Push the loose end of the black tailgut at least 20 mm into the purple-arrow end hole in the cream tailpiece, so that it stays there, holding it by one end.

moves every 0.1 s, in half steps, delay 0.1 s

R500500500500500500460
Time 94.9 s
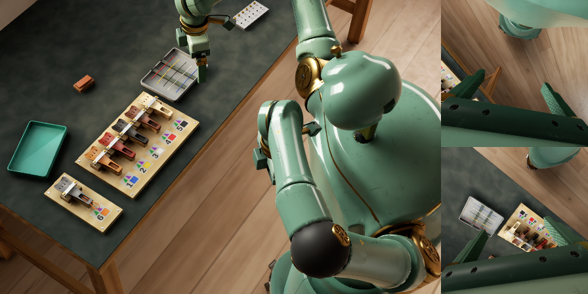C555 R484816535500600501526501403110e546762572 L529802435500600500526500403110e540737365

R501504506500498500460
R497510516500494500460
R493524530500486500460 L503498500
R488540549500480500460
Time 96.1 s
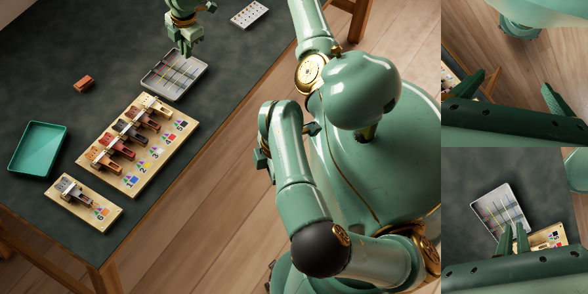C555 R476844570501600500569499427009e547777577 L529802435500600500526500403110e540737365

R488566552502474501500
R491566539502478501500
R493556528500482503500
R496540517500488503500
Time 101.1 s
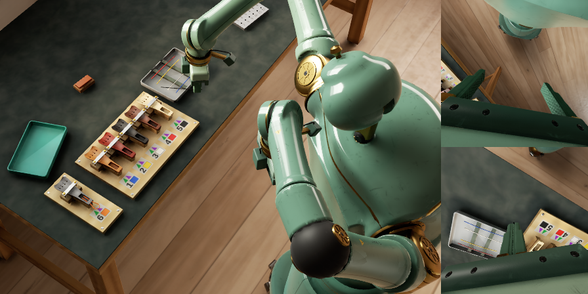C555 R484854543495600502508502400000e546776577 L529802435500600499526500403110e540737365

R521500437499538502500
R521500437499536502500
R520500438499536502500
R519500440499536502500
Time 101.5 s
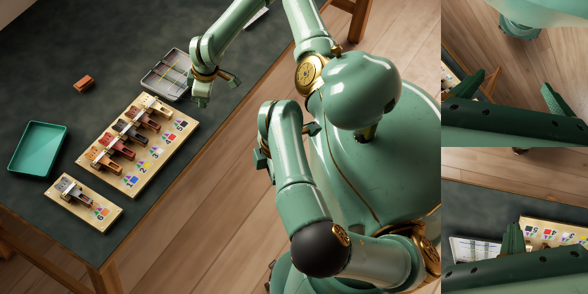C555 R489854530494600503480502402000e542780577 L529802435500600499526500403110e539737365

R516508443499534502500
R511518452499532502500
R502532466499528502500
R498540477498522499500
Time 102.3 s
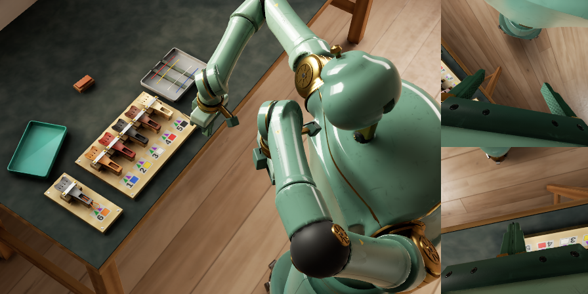C555 R491864514494600505445500417000e530799574 L529802435500600500526500403110e540737365

hold
hold
R499500502500496500500
R496500502500490500500
R496500502498488499500
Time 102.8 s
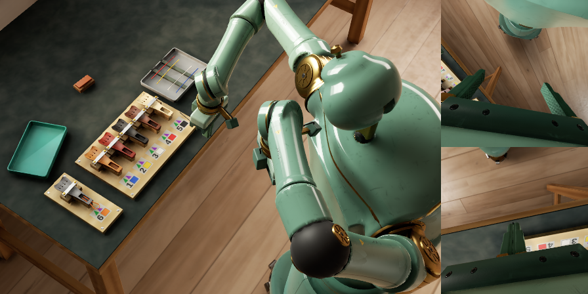C555 R491865515494600505445500416000e530799574 L529802435500600500526500403110e540737365

R497500503498488499500
R497500503500488500500
R496500502500488500500
hold
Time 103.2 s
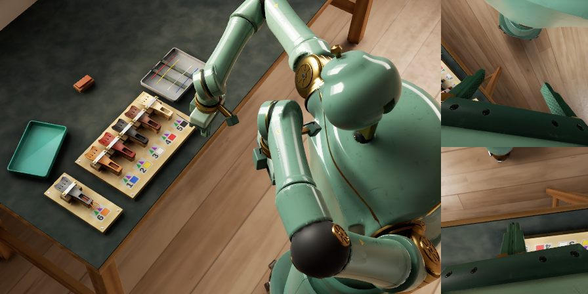C555 R490865515494600504453500412000e530799574 L529802435500600500526500403110e539737365

hold
hold
R499500502500498500500
R496500505
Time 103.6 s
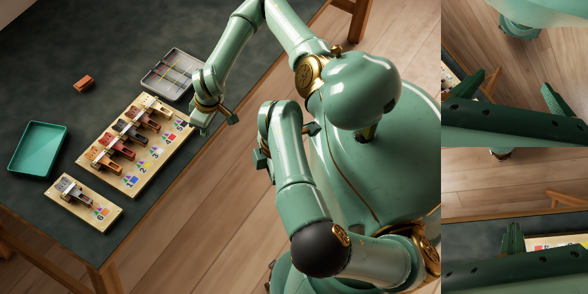C555 R489865515494600503456500410000e530799574 L529802435500600500526500403110e539737365

R495500503
R495500503
R495498503
R496498505
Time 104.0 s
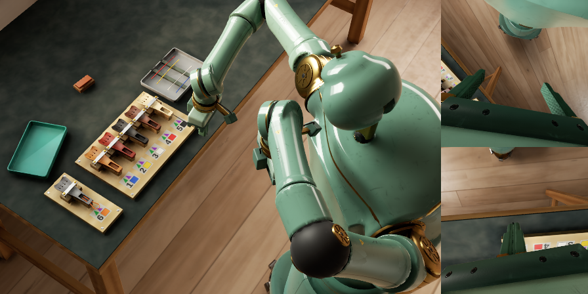C555 R488865516494600503457500410000e530799574 L529802435500600500526500403110e540737365

R495498503
R495500503
hold
hold
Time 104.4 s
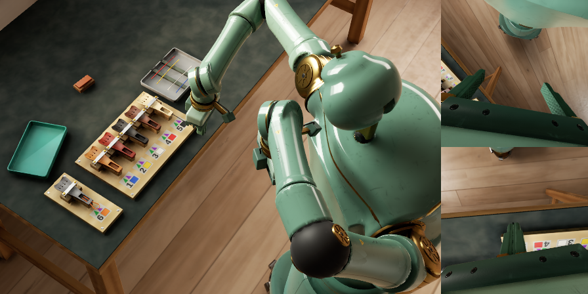C555 R487865517494600503457500410000e530799574 L529802435500600500526500403110e540737365

hold
R495498503
R487498510
R483500512
R481500513
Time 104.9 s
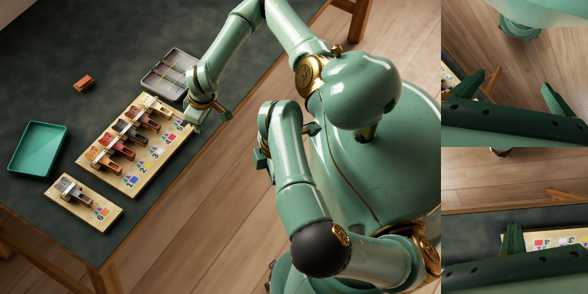C555 R485865518494600503457500410000e530799574 L529802435500600500526500403110e539737365

R483498512
R485498511
R492500506
hold
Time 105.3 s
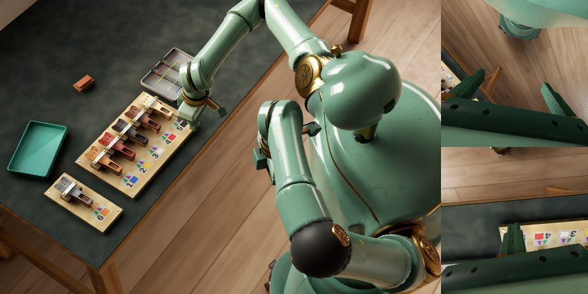C555 R482865521494600503457500410000e530799574 L529802435500600500526500403110e539737365

hold
R501498498500500500530
hold
hold
hold
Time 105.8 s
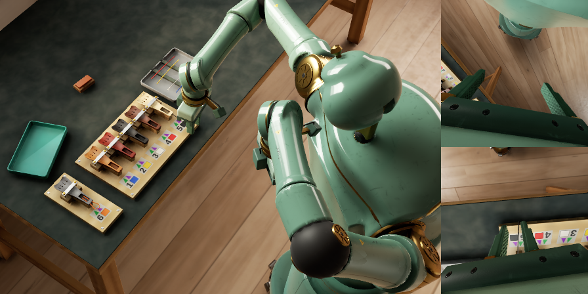C555 R481865521494600503457500410030e530799574 L529802435500600500526500403110e539737365

hold
hold
hold
hold
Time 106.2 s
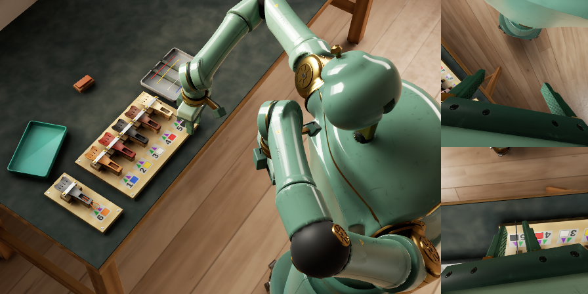C555 R481865521494600503457500410030e530799574 L529802435500600500526500403110e540737365

hold
R504490498
R508478496
R514458493
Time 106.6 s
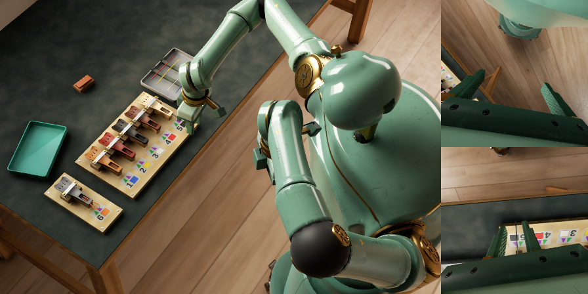C555 R482865521494600503457500410030e530799574 L529802435500600500526500403110e539737365

R520444488
R521436487
R521440487
R516454490
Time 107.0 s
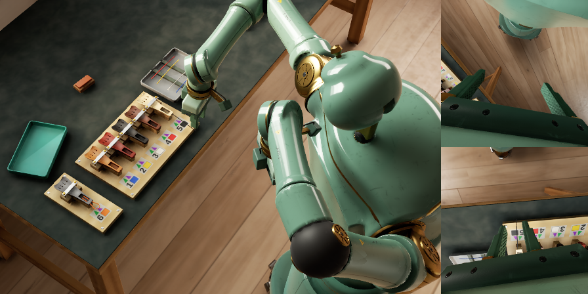C555 R485854518494600503457500410030e531794575 L529802435500600500526500403110e540737365

R511470496
R507486498
hold
hold
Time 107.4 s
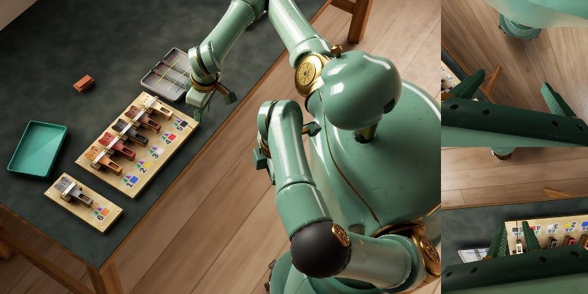C555 R488847517494600503456500410030e532793575 L529802435500600500526500403110e539737365

R500500500
hold
hold
hold
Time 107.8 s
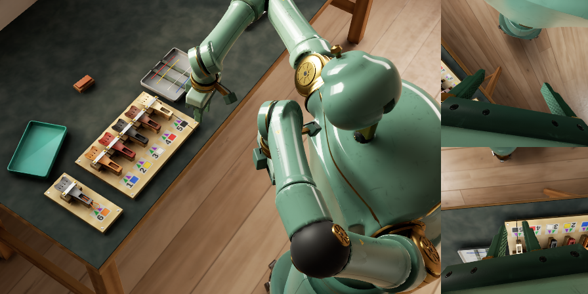C555 R488847517494600503457500410030e532793575 L529802435500600500526500403110e540737365

hold
hold
hold
hold
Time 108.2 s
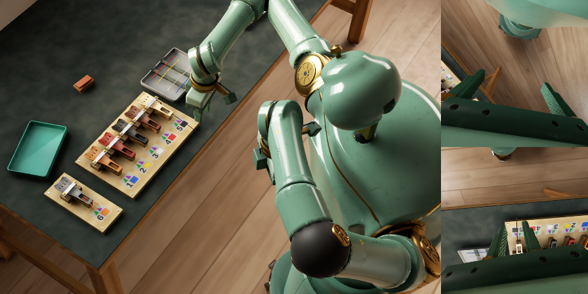C555 R488847517494600503457500410030e532793575 L529802435500600500526500403110e540737365

done
